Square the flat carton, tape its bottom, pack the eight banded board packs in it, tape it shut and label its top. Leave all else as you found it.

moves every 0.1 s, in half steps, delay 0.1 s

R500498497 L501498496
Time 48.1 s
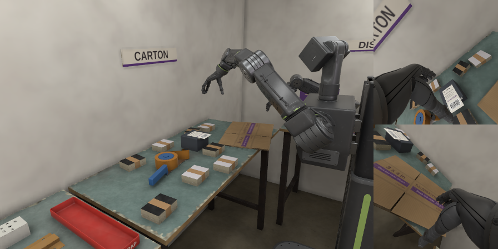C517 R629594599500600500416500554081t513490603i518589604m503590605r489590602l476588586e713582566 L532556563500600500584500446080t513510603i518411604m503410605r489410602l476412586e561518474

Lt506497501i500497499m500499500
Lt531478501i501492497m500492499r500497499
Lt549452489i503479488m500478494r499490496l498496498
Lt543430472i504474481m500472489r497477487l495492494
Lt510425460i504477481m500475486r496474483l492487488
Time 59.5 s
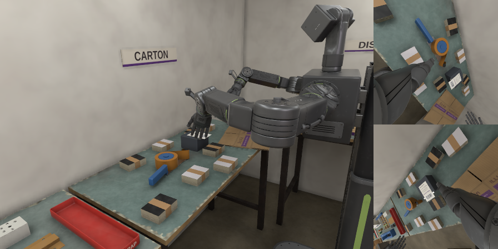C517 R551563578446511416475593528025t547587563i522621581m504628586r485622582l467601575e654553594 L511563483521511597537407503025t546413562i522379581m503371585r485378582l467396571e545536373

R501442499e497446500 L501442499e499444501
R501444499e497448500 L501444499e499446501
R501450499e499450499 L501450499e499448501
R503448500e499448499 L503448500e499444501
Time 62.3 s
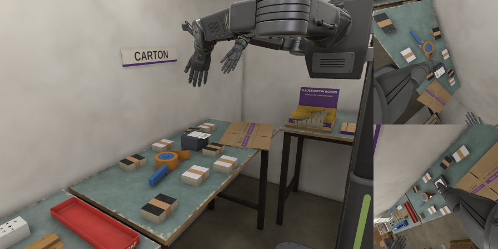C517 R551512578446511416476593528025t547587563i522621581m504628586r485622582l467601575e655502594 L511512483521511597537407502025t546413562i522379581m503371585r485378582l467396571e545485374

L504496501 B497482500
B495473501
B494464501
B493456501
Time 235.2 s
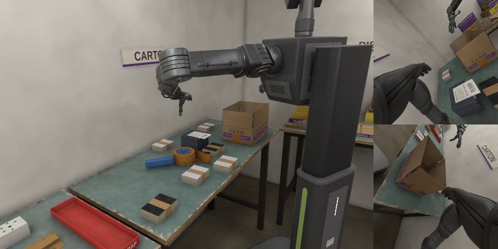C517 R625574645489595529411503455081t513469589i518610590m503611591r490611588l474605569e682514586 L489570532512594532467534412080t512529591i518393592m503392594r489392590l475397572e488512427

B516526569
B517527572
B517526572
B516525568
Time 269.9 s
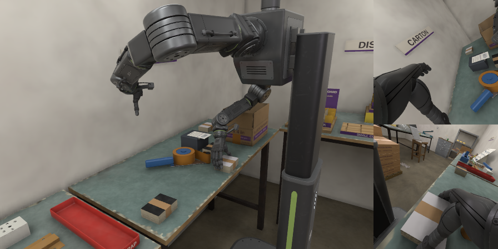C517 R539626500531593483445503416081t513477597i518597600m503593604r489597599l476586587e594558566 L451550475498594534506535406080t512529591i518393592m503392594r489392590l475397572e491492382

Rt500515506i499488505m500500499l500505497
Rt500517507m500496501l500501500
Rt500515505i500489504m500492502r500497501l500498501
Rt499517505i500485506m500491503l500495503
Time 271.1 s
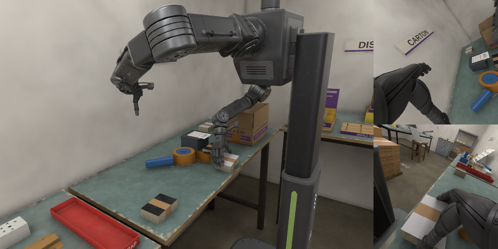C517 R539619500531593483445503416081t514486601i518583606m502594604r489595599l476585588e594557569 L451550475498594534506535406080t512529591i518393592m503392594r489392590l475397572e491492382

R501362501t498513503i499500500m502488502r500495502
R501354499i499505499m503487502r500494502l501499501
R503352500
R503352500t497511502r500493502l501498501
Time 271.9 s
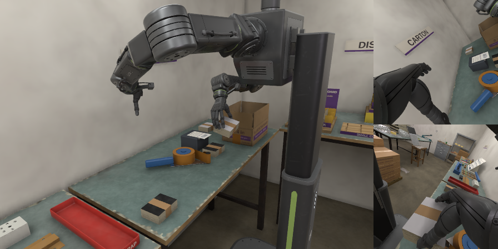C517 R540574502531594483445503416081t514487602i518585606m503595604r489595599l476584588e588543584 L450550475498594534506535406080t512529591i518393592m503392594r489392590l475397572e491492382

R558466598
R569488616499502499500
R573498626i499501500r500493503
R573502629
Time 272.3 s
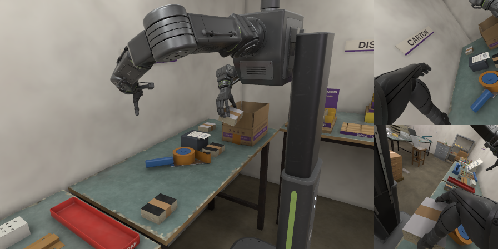C517 R550570519531594483445503417081t513486601i518584606m503594604r489595599l476584588e605530594 L451550476498594534506535406080t512529591i518393592m503392594r489392590l475397572e491492382

R572504630
R572506630501502499500t496510502i499502500r500491503l500499501
R573506632
R573506632
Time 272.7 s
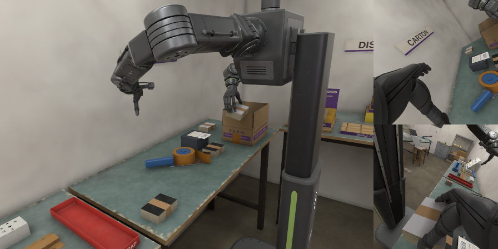C517 R561571541531593483444503417081t513486601i518585606m503594604r489595599l476583588e625515596 L451550476498594534506535406080t512529591i518393592m503392594r489392590l475397572e491492382

R573504632500502500500
R573504632
R573504632i499500500r500490503
R572506630
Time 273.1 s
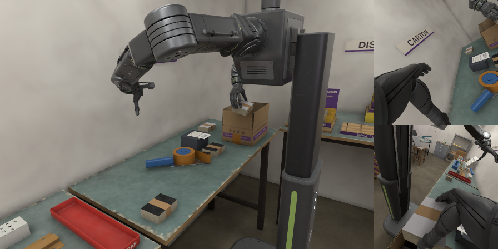C517 R572572562531593482443503418081t513486601i518585605m503594604r489595600l476583589e638503594 L451550476498594534506534406080t512529591i518393592m503392594r489392590l475397572e491492382

R567518618501502499500
R558534598
R544570559
R527606521503500500500t495509502r501490503l501499501
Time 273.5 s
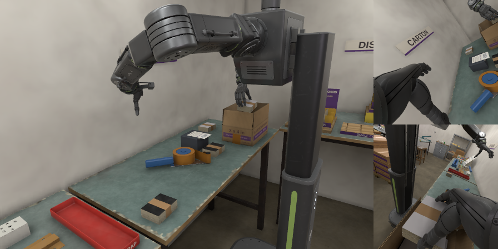C517 R581576579531593480442502418081t513486601i519588605m503594604r488594600l475583589e641499593 L451550476498594534506535406080t512529591i518393592m503392594r489392590l475397572e491492382

R518636493t500513503i499490503m500490502r502497501l501502499
R511654480
R505646480
R504638482
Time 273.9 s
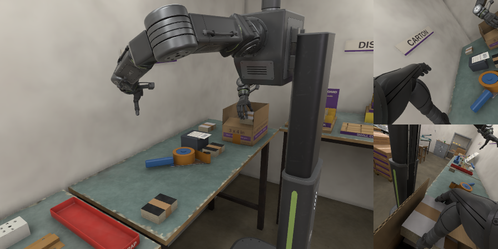C517 R583598578531593481442502418081t515486602i519586605m503594604r489595600l476584588e636511593 L451550476498594534506534406080t512529591i518393592m503392594r489392590l475397572e491492382

R504616484
R504592487
R503568491
hold
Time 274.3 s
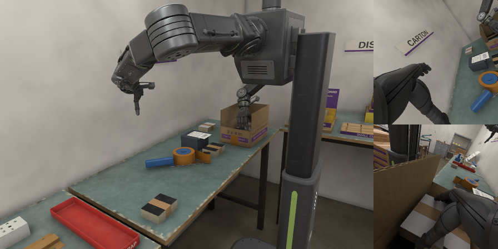C517 R584611577529593479442499418081t517485601i524587605m504594605r490595600l476585588e632520592 L451550475498594534506535406080t512529591i518393592m503392594r489392590l475397572e491492382

R501538493
R499500501500500500500
L499500501
hold
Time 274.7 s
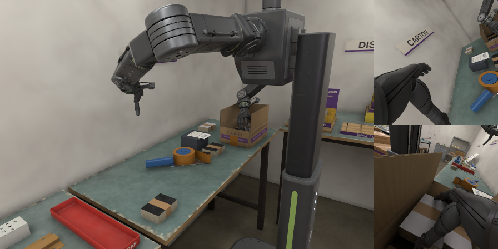C517 R584611577529593476443496418081t517485601i523587605m503594605r490595600l476585588e631520592 L451550476498594534506534406080t512529591i518393592m503392594r489392590l475397572e491492382

hold
hold
R499502499
R500502500
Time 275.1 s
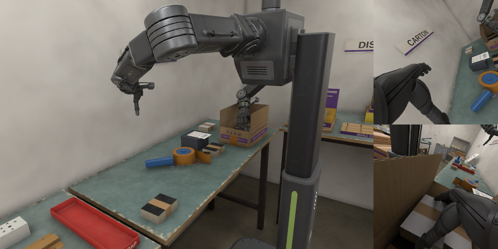C517 R584610577529593477443497418081t516485601i522586605m502594605r489595600l476585588e632520592 L451550476498594534506534406080t512529591i518393592m503392594r489392590l475397572e491492382

R500500500
R500500500
R500484500
R500456503
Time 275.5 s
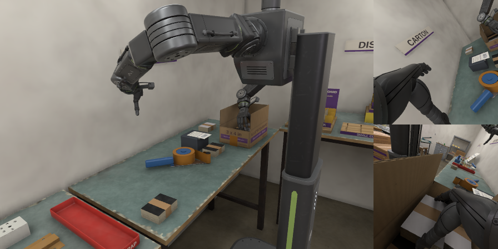C517 R584610577529593478443498418081t516486601i521585606m502594605r489595600l476585588e632519592 L451550476498594534506534406080t512529591i518393592m503392594r489392590l475397572e491492382

R500430503t499513503i498493502m502490501r500496501
R500416506i499496501
R501412504
R501410504
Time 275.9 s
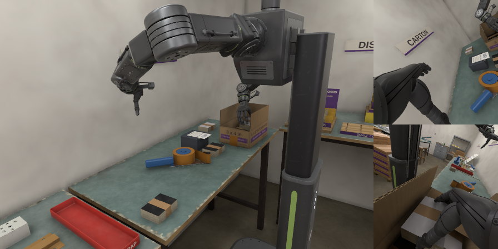C517 R583598578529593478443499418081t516486602i520583606m502594604r489595599l476585588e636511593 L451550476498594534506534406080t512529591i518393592m503392594r489392590l475397572e491492382

R503410506
R503410508t497513502i500497500m502488501
R503408508
R503410508
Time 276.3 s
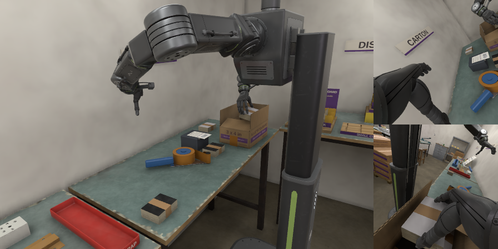C517 R583583580529593479443499418081t516487602i520581607m502595604r489596599l476585588e640502593 L451550476498594534506534406080t512529591i518393592m503392594r489392590l475397572e491492382

R507412513t496511502i501500500m502486502r499495502
R513416521
R518418531
R520420536
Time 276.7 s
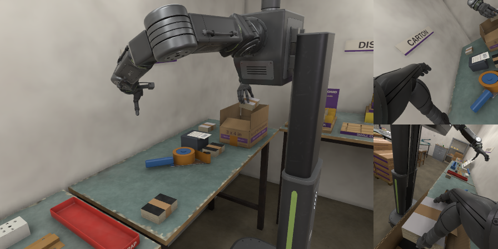C517 R585569583529593478443499418081t515487602i521580607m502595604r488596599l476585588e644493591 L451550476498594534506534406080t512529591i518393592m503392594r489392590l475397572e491492382

R519434532i500502500r500494502
hold
R507482507
hold
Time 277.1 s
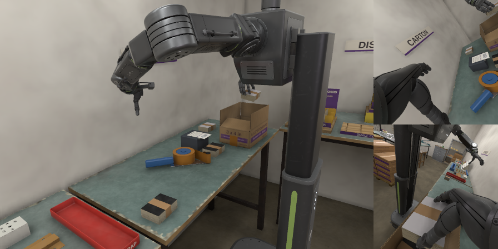C517 R587561587529593478443499418081t515487602i521582606m502595604r488596599l476585588e646489590 L451550476498594534506534406080t512529591i518393592m503392594r489392590l475397572e491492382

hold
hold
R501498499
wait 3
R504526496499502499500
R508554494494504497500
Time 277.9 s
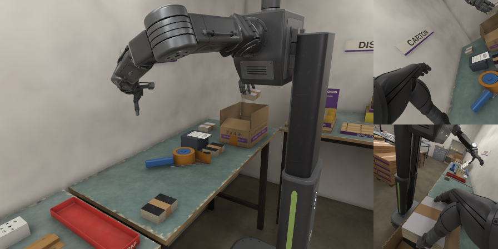C517 R587561587529593478442499418081t515487602i521582606m502595604r488596599l476585588e646489590 L451550476498594534506534406080t512529591i518393592m503392594r489392590l475397572e491492382

R513576496493506496500t497511502i501500500r499493502
R513582496491508497500
R513584496494506497500
R510584496494504497500
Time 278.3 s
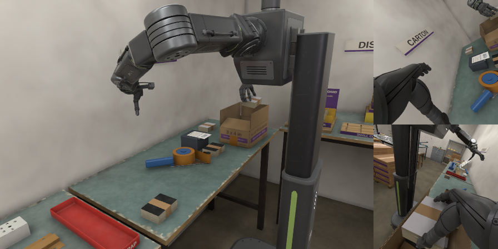C517 R589574586530591472439496421081t515487602i522582606m502595604r488596599l476585588e643496592 L451550476498594534506534406080t512529591i518393592m503392594r489392590l475397572e491492382

R508584497494502500500
R507584498494500500500
R507584498496500501500
R506584497496500501500
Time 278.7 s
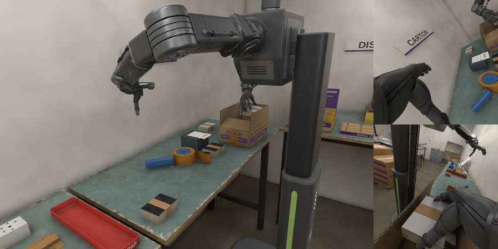C517 R590589586530590469439493421081t515487602i522582606m501595604r488595599l476585588e639505593 L451550476498594534506534406080t512529591i518393592m503392594r489392590l475397572e491492382

R504582499496500501500
R503578494494500500500e465558502
R496570487494500500500
R488560478494498500500
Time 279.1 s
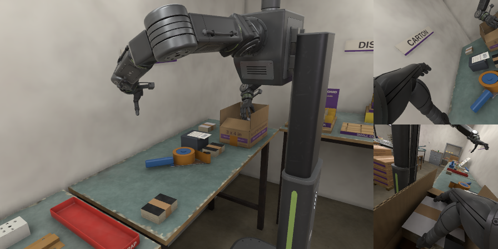C517 R590602585530589465438490422081t515487602i522582606m501595604r487595599l476585588e634515593 L451550476498594534506534406080t512529591i518393592m503392594r489392590l475397572e491492382

R482548469496498501500
R478538465496500501500
R475528462
R475520462499500501500
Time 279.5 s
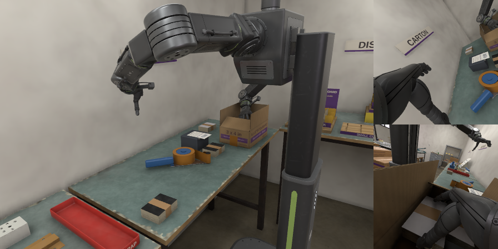C517 R587609580530588463439488422081t515487602i522582606m501595604r487595599l476585588e630522592 L451550476498594534506534406080t512529591i518393592m503392594r489392590l475397572e491492382

R475514462t496510502i499501500m502485502r500493503
R475508465
R475504465
R477504466
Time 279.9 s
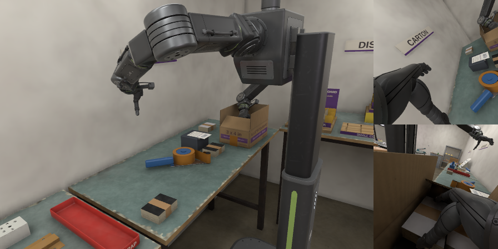C517 R583612574529588463439487422081t515487602i522583606m501595604r487595599l476585588e629524592 L451550476498594534506534406080t512529591i518393592m503392594r489392590l475397572e491492382

R481506473r501492503
R485508480
R493506487
hold
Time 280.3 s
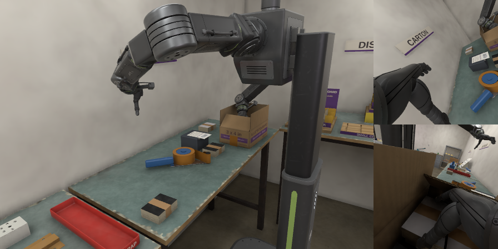C517 R580613571529588463439487422081t515486602i522583606m501595604r488595600l476585588e628526591 L451550476498594534506534406080t512529591i518393592m503392594r489392590l475397572e491492382

hold
hold
R501502499t501509502m502489502r500493502
R501504499t499503501m501496501r500498501
R501504499t500499500m500501500r500501500
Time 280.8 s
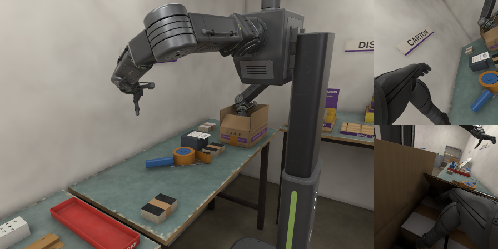C517 R580614571529588463439487422081t517486602i522583606m501595604r488595600l476585588e627526591 L451550476498594534506534406080t512529591i518393592m503392594r489392590l475397572e491492382

Rt498499499i500501500m500501499r500502499l500501499
R503496500t499498498i500502499m500502498r500502499l500502499
R504488501t499498498i500503499m500502498r500502498l500503498
R506478506t499495497i500513494m501505496r501505496l499509495
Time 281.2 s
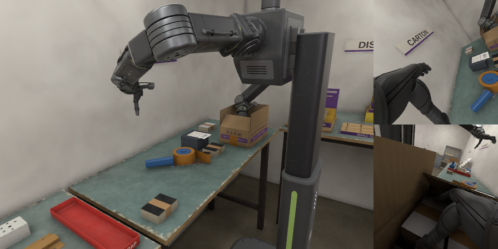C517 R580613571529588463439487422081t515483600i522583606m501598602r487598598l476585587e628526591 L451550476498594534506534406080t512529591i518393592m503392594r489392590l475397572e491492382

R509470511t497490494i498519490m501508493r501509493l499516488
R519464521506500500500t498487490i497521487m502514487r502512491l498518485
R530460532508500500500i497517488m503512488r501508493
R537458536514500500500i498511491m503512488r501505496
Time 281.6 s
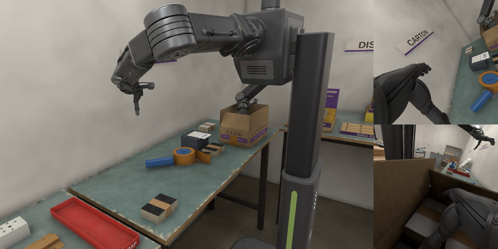C517 R582608574530589465439489422081t513470591i519604595m502608592r489609589l475602574e631521592 L451550476498594534506534406080t512529591i518393592m503392594r489392590l475397572e491492382

R537456533514500500500i499506495m503508492l499504496
R520450514517500500500i500502497
R498444490518502498500
R480444469518502498500i500500499m500500501
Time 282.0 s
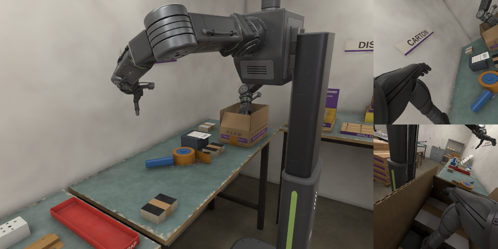C517 R586601578530592473439497421081t513469589i518610590m505615585r489611588l474605570e636512593 L451550476498594534506534406080t512529591i518393592m503392594r489392590l475397572e491492382

R469450457517500500500m499499502
R462462447511500500500m499499503
R458476443507500501500m500499502
R455492440
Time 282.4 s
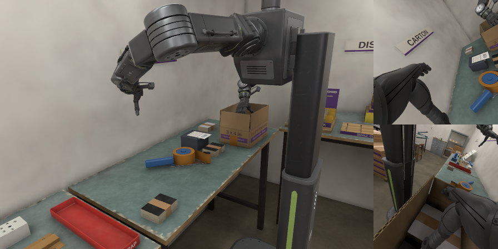C517 R581594570531593481438504421081t513469589i518610590m503612589r489611588l474605570e638508593 L451550476498594534506534406080t512529591i518393592m503392594r489392590l475397572e491492382

R455506440m500500501
R458522443500500500500e468540505
R462532450r500502498
R474526464m500499501
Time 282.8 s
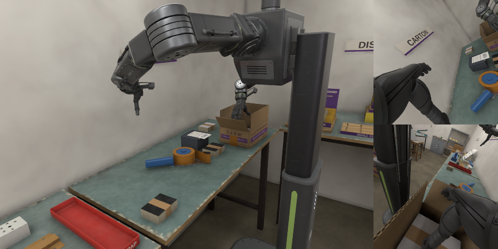C517 R573597561530593481438505422081t513469589i518610590m504612590r490608590l474605570e633514594 L451550476498594534506534406080t512529591i518393592m503392594r489392590l475397572e491492382

R488512483r500504497
R513482512r500504497
R532454536
R540428547r499503498
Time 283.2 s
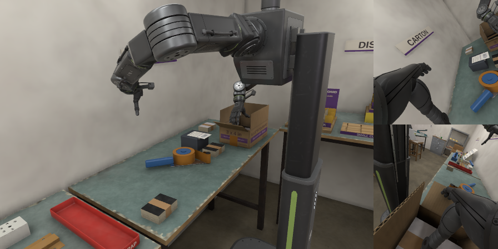C517 R574595562530593481438504422081t513469589i518610590m504611591r490611587l474605570e634513594 L451550476498594534506534406080t512529591i518393592m503392594r489392590l475397572e491492382

R540412547
R539404543
R536400540r500499501
R536400540
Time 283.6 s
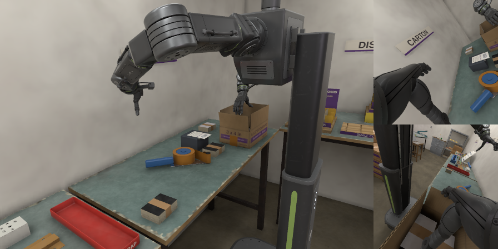C517 R580581569530594482438505422081t513469589i518610590m504611591r489613586l474605570e641500593 L451550476498594534506534406080t512529591i518393592m503392594r489392590l475397572e491492382

R535404539r500498502
R526430528
R516460515
hold
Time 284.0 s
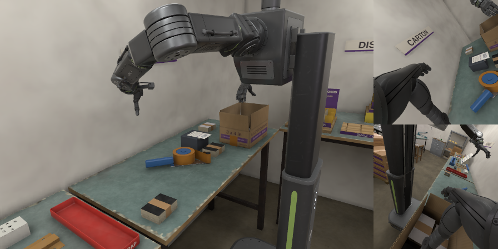C517 R584568574530594482438505422081t513469589i518610590m504611591r489611588l474605570e646491590 L451550476498594534506534406080t512529591i518393592m503392594r489392590l475397572e491492382

hold
hold
hold
R464502526503520514500 L512536467493512496500t500502497i500497497m500497497r500497497l499498497
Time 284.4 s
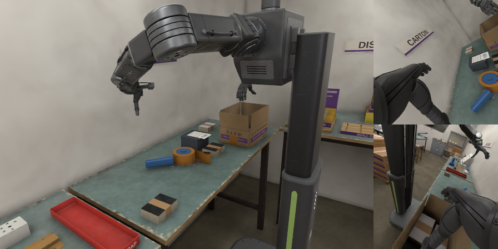C517 R584568575530593481438504421081t513469589i518610590m504611591r489611588l474605570e646490590 L451550476498594534506534406080t512529591i518393592m503392594r489392590l475397572e491492382

R426502554505540530500 L521574437483524492500
R395504574508554541500 L530604415479532488500i500497498m500498498r500498498
R384504583509560545500 L531612407476534488500
R381504583511564546500 L532614406476536488500
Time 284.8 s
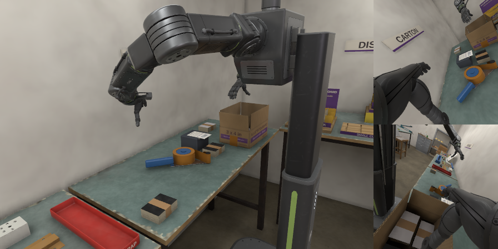C517 R569569584508598479421493439081t513469589i518610590m504611591r489611588l474605570e644493591 L455564464507597524493525403080t512531589i518390589m503389591r489389588l474396572e490493382

R380504584512564548500 L534614405474536486500
R381504583512564548500 L535616403474536486500
R388506578512562545500 L535616403474536486500
R420504557508546532500 L534618405474538486500
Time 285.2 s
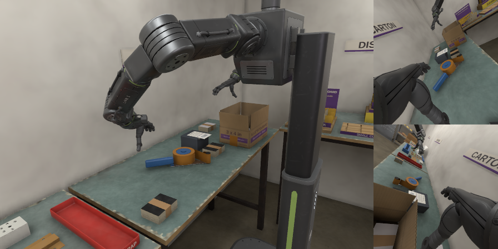C517 R548570598476596487409473469081t513469589i518610590m504611591r489611588l474605570e641499593 L461584448518598508475513404080t512531588i518389589m503389591r489389588l474396572e488499385

R457502533 L534616405474538486500
R485500513 L534616405473538488500
L534616407473536488500
L532610417476532491500
